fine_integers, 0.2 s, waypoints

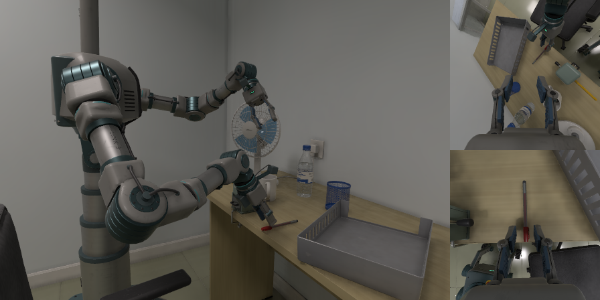R 503 -242 40, 53 12 -84, 22 -98 -1, 33. L 551 -102 325, 15 -59 -80, -70 51 -50, 47. Base. Camera 161 -965 383, 27 95 -17, 96 -27 1
50287,-24245,4032,-29303,-3182,-8725,3342,55101,-10231,32516,11649,-26337,9528,4679,0,0,0

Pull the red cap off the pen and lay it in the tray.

50423,-24322,3655,-29329,-3068,-8725,3345,55096,-10227,32522,11647,-26337,9544,4677,4,-10,-1
